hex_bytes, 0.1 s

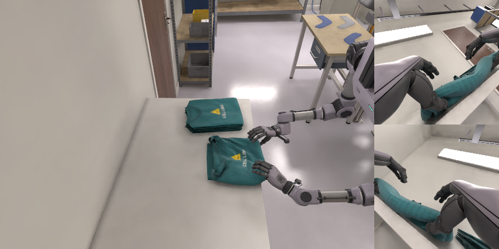R 311 1014 934, -80 45 -40, -40 -89 -21, 64, tips 15 9 125, 24 87 125, 5 89 125, -14 87 122, -36 86 110. L 295 1014 750, -69 45 57, 34 89 -29, 66, tips 15 -7 125, 24 -88 126, 5 -87 125, -14 -87 122, -36 -86 109. Base. Camera 1868, -4 67 74, 100 6 0

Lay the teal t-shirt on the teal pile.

8037EC8098558077FD5CE7FB79280C8028168008008008008008008008077E67FF7FD80D8077B48077FB63D8007F08047FF81B803800816804801814800803814800800800800
